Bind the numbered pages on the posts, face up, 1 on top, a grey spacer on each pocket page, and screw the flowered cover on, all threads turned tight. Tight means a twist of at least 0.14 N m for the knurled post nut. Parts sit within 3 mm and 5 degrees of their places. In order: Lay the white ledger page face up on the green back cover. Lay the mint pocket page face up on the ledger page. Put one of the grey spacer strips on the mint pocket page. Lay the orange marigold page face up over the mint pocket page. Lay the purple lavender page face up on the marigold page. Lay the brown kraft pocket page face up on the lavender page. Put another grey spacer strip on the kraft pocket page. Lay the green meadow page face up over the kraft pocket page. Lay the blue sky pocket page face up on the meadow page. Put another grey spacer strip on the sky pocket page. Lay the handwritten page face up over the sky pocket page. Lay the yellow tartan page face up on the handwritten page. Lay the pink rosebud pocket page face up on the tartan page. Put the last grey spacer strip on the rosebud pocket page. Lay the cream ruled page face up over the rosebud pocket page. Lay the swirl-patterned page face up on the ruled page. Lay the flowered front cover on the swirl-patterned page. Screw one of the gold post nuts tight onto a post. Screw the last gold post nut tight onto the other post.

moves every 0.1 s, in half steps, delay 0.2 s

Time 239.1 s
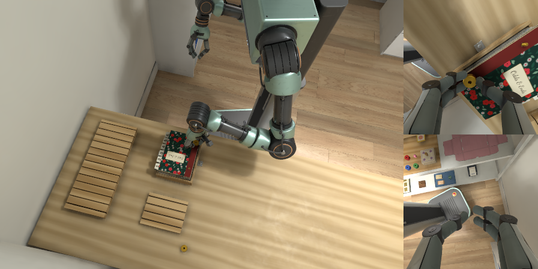C565 R510787487491592461407506535008t500487646i512512646m488512647e592751516 L509787375500600500415500447014t500517645i512486646m488485647e584749361

L501496502t500501500i500499500m500499500
Lt500502500i500498500m500498500
L501498502500496500500t500503500i500497500m500497500
L501498502500474500500t500503500i500497500m500497500
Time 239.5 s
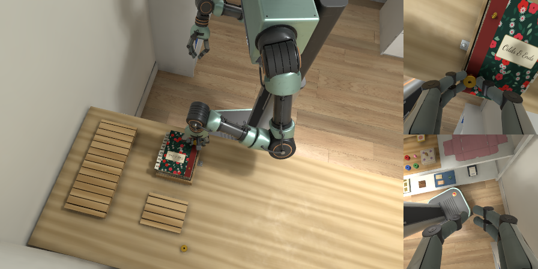C565 R510787487491592461407506535008t500487646i512512646m488512647e592751516 L509787375500600500400500495016t500518645i512484647m488484647e584749360

L503498501500446500500
L502498499498416501500
L502498499498394501500i500498500m500498500
L503498501500386500500
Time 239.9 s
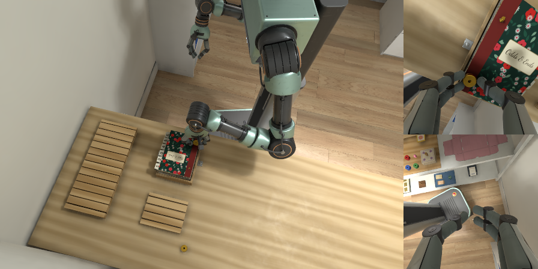C565 R510787487491592461407506535008t500487646i512512646m488512647e592751516 L509787375500600500403500476023t500521645i512481647m488481647e584749360

L503498501501384502500t500501500
L503498501500384500500
L503498501500386500500
L503498501500382500500
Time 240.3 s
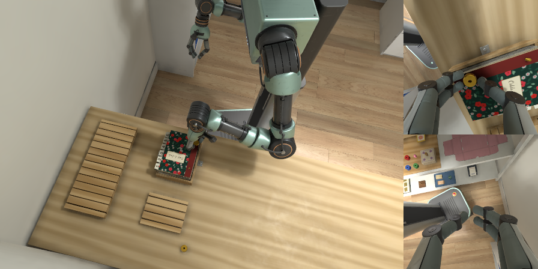C565 R510787487491592461407506535008t500487646i512512646m488512647e592751516 L509787375499600500450499413025t500521645i512479647m488479647e584749360

L503500501501384502500
L503500501501384502500
L501498502502384499500
L501498502502384499500
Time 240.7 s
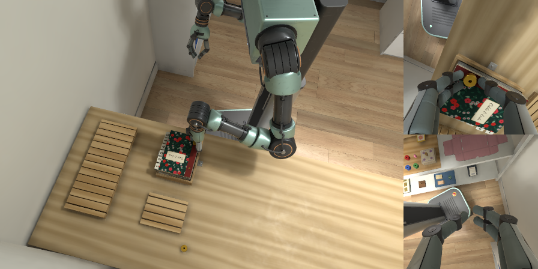C565 R510787487491592461407506535008t500487646i512512646m488512647e592751516 L509787375500600499521499402026t500522645i512479647m488479647e585749360

L501498502500384500500
L504498502500384500500
L502498503501384502500
L501498502500384500500
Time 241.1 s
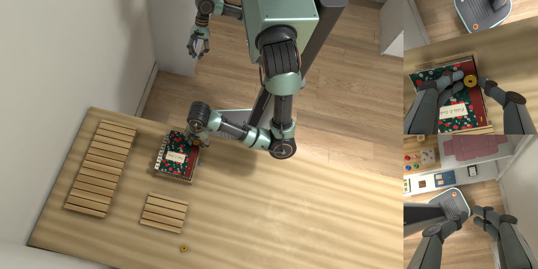C565 R510787487491592461407506535008t500487646i512512646m488512647e592751516 L509787375500600500592500460026t500522645i512479647m488479647e584749360

L501498502500382500500
L501500502500382500500
L501500502500386500500
L499498503500384500500
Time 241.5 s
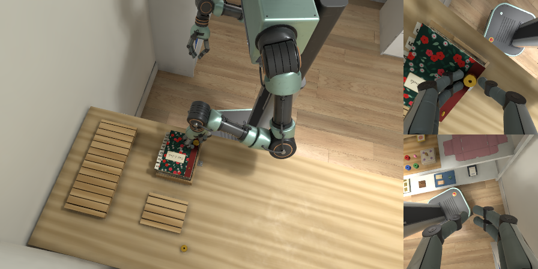C565 R510787487491592461407506535008t500487646i512512646m488512647e592751516 L509787375500600500595500532026t500522645i512479647m488479647e585749361

L498498501500384500500
L500498500500386500500
L500498500500384500500
L501498502498382501500
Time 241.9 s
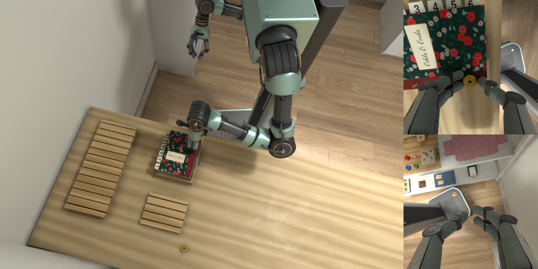C565 R510787487491592461407506535008t500487646i512512646m488512647e592751516 L509787376500600500529500596026t500522645i512479647m488479647e584749361

L500498500498384501500t500496500i500505500m500505500
L500498500501384502500t500495500i500506500m500506500
L500498500501392502500t500495500i500506500m500506500
L500500500500432500500t500495500i500506499m500506499
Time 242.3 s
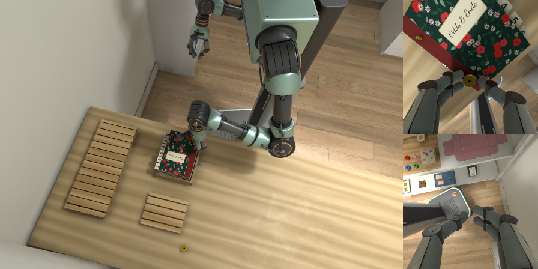C565 R510787487491592461407506535008t500487646i512512646m488512647e592751516 L509787376500600500447500585024t500521645i512480647m488480647e584750362

L501500502500474500500t500499499i500501499m500502499
Lt500494498i500506498m500506498
L501498502500500500500t500488495i500510496m500510496
Lt500484493i500513495m500513495
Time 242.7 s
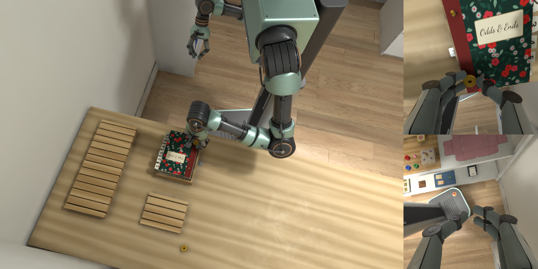C565 R510787487491592461407506535008t500487646i512512646m488512647e592751516 L509787375500600500412500548017t500518646i512484647m488484647e584749362

Lt500489496i500509497m500509497
L501498502500504500500
L501498502500528500500
L501498502500556500500
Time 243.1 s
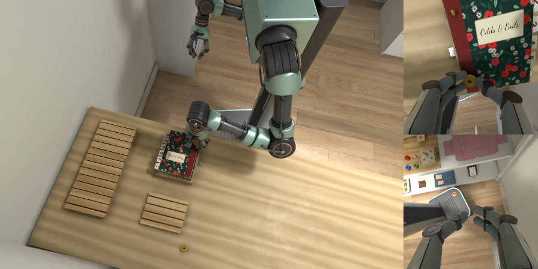C565 R510787487491592461407506535008t500487646i512512646m488512647e592751516 L509787375500600500412500548014t500516645i512485646m488485647e584749362

L503498501500586500500
L504498502500604500500
L504498502500616500500
L504498502500616500500
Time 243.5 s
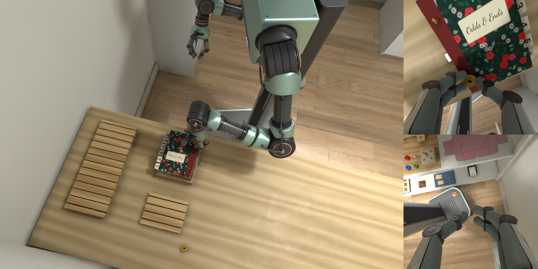C565 R510787487491592461407506535008t500487646i512512646m488512647e592751516 L509787375500600500435500576014t500517645i512485647m488485647e584749361

L503498501500618500500
L503498501500618500500
L503500501500614500500
L503500501500616500500
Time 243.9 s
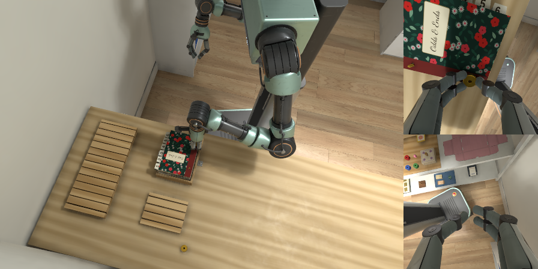C565 R510787487491592461407506535008t500487646i512512646m488512647e592751516 L509787376500600500514500599014t500517645i512485647m488485647e584749361

L503498501500616500500
L503498501500616500500
L503500501500616500500
L502498499500618500500
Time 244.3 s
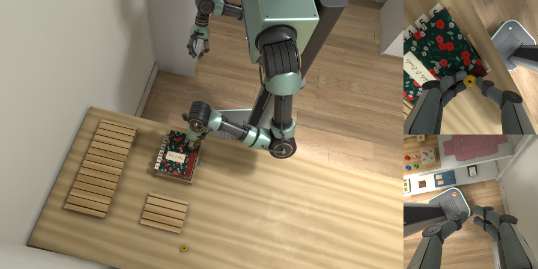C565 R510787487491592461407506535008t500487646i512512646m488512647e592751516 L509787375500600500583500555014t500516645i512485647m488485647e585749361

L502498499500618500500
L500500500500618500500
L500500500500614500500
L500498500500616500500
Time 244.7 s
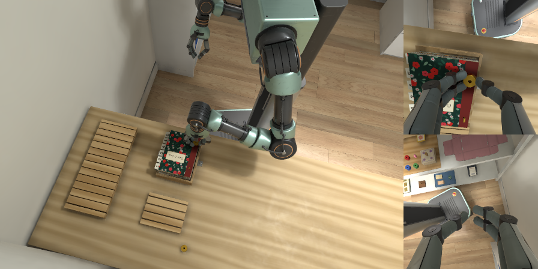C565 R510787487491592461407506535008t500487646i512512646m488512647e592751516 L510787375500600500597500474014t500516645i512485647m488485647e585748360

L500498500500618500500t500488495i500509496m500510496
L500500500500616500500t500490496i500508497m500508497
L500500500500616500500
L501498502500616500500
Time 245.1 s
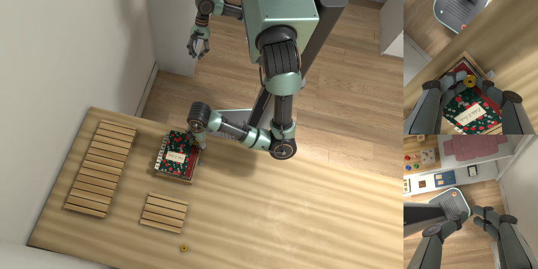C565 R510787487491592461407506535008t500487646i512512646m488512647e592751516 L509787375500600500545500411014t500516645i512485646m488485647e585748360

L501498502500616500500
L501500502500614500500
L501500502498616501500
L499498503498618501500
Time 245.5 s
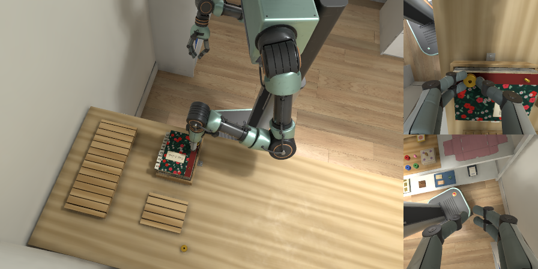C565 R510787487491592461407506535008t500487646i512512646m488512647e592751516 L509787375500600500464500407014t500517645i512486646m488486647e584748360

L499500503500618500500t500488495i500509497m500509497
L501500502500610500500t500492497i500506498m500506498
L501498502500570500500t500497499i500502499m500502499
Lt500501500i500499500m500499500
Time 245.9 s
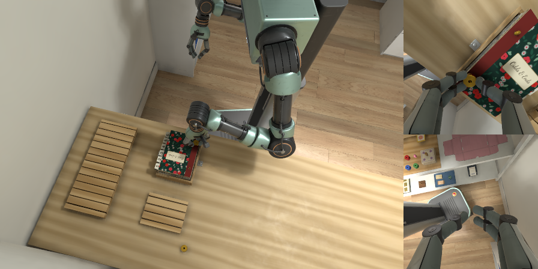C565 R510787487491592461407506535008t500487646i512512646m488512647e592751516 L509787375500600499410500455014t500517645i512486646m488486647e584749361

Lt500502500i500498500m500498500
L500500500500494500500t500503500i500497500m500497500
L500500500500472500500t500504500i500496500m500496500
L503498501500444500500t500502500
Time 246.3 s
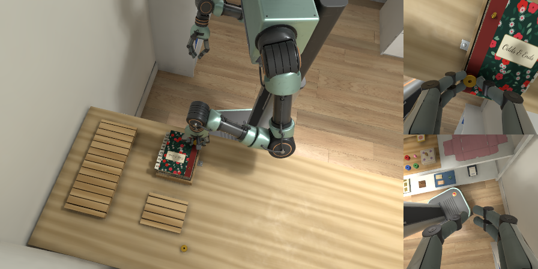C565 R510787487491592461407506535008t500487646i512512646m488512647e592751516 L509787375500600500400500495018t500518645i512484647m488484647e584749362

L503498501500416500500
L502498499500396500500m500498500
L502498499500386500500i500499500
L503498501500384500500t500501500
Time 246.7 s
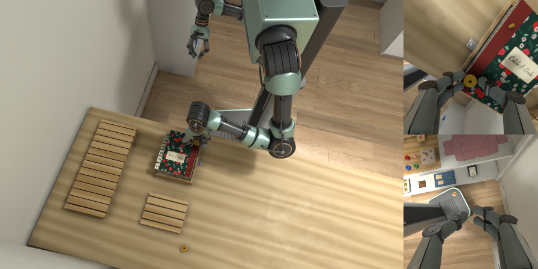C565 R510787487491592461407506535008t500487646i512512646m488512647e592751516 L509787375500600500409500459024t500521645i512480647m488480647e584749361

L503498501500384500500
L503498501500384500500
L503498501500384500500
L501498502500384500500
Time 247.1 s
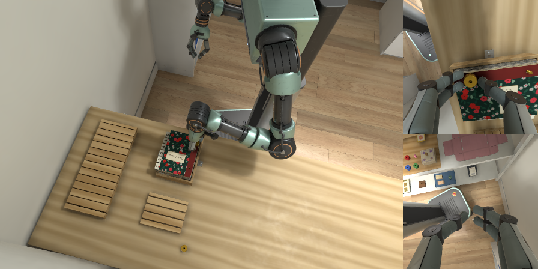C565 R510787487491592461407506535008t500487646i512512646m488512647e592751516 L509787375500600500469500405026t500522645i512479647m488479647e584749360

L501498502500382500500
L501498502500384500500
L503500501500386500500
L503500501500384500500
